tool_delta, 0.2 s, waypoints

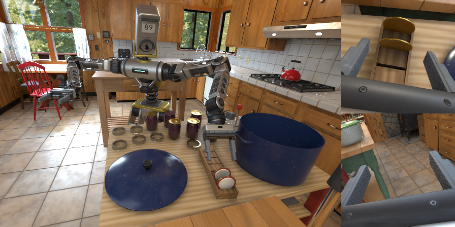R -572 303 772, -5 4 -100, -100 0 5, 88. L 205 382 490, 6 71 -71, -100 0 -9, 81. Base. Camera 482, 2 41 91, 100 -5 0

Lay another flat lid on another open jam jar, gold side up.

R500500500 L497500510500500500500 B500500500
